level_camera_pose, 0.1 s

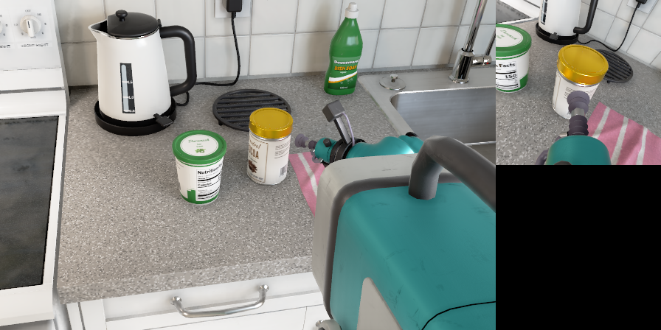R 118 559 825, -63 24 74, 60 -46 66, 40. Camera 685, 3 60 80, 100 -5 0
R530640456437524574560454566040

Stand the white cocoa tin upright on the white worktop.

R531634455440539570556456571040
